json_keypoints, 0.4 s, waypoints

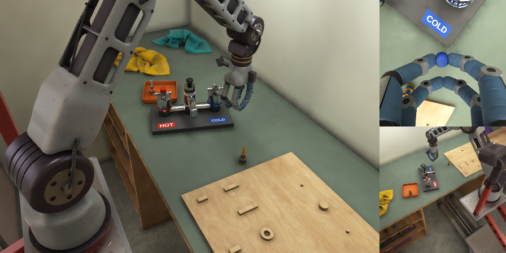R 840 182 110, -1 0 -100, 94 33 -1, 12, tips 18 -15 146, 18 13 146, -18 6 143, -18 -5 143. Base. Camera 348 -484 690, 34 69 -64, 90 -44 -1
{"arm": {"points": [841.4, 181.9, 229.6, 825.3, 176.7, 109.7, 855.5, 187.2, 109.4], "thumb": [18.2, -14.7, 146.0], "index": [18.4, 13.3, 145.7], "middle": [-18.4, 5.7, 143.1], "ring": [-18.4, -4.9, 143.0]}, "base": [0.0, 0.0, 0.000]}

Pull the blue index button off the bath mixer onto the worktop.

{"arm": {"points": [842.5, 139.5, 154.1, 832.5, 135.2, 34.2, 851.4, 141.8, 34.1], "thumb": [18.1, -0.8, 140.0], "index": [18.4, -6.7, 136.8], "middle": [-18.4, -6.3, 137.1], "ring": [-18.4, 7.1, 137.0]}, "base": [0.1, 0.0, 0.000]}
